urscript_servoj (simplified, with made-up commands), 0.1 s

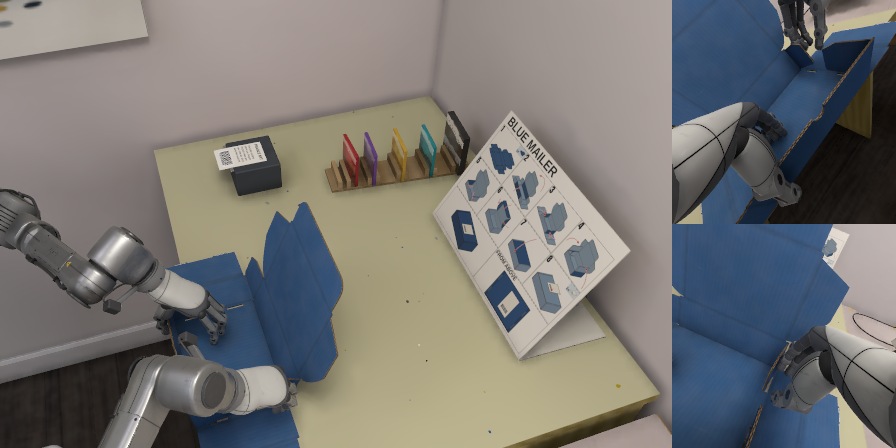R joints 23 32 -39 110 21 -73 59, 605 -139 64, -6 27 -96, 100 -1 -6, 30, tips 15 27 134, 25 73 136, 6 74 135, -11 74 131. L joints 18 24 -51 115 8 -79 40, 514 64 22, -6 3 -100, -93 37 6, 79, tips 11 -4 133, 25 -98 136, 6 -99 135, -11 -100 132. Torso joints 797. Base. Camera 534 -736 1074, 23 67 -71, 95 -32 1
right: servoj([0.3945, 0.5505, -0.6806, 1.9276, 0.3737, -1.2673, 1.0234])
right: rq_move(181)
right: set_thumb([0.015, 0.027, 0.134])
right: set_index([0.025, 0.073, 0.136])
right: set_middle([0.006, 0.074, 0.135])
right: set_ring([-0.011, 0.074, 0.131])
left: servoj([0.3213, 0.4158, -0.8830, 2.0022, 0.1474, -1.3858, 0.7024])
left: rq_move(62)
left: set_thumb([0.011, -0.004, 0.133])
left: set_index([0.025, -0.098, 0.136])
left: set_middle([0.006, -0.099, 0.135])
left: set_ring([-0.011, -0.100, 0.132])
set_torso([0.797])
set_base([0.000, 0.000, 0.0000])

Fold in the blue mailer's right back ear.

right: servoj([0.4215, 0.4887, -0.7469, 1.8870, 0.2510, -1.2779, 1.0375])
right: rq_move(182)
right: set_thumb([0.014, 0.027, 0.134])
right: set_index([0.025, 0.073, 0.135])
left: servoj([0.3291, 0.4108, -0.8841, 1.9752, 0.1820, -1.3980, 0.6964])
left: rq_move(52)
left: set_index([0.025, -0.099, 0.136])
left: set_middle([0.007, -0.107, 0.138])
set_torso([0.796])
set_base([0.000, 0.000, -0.0001])
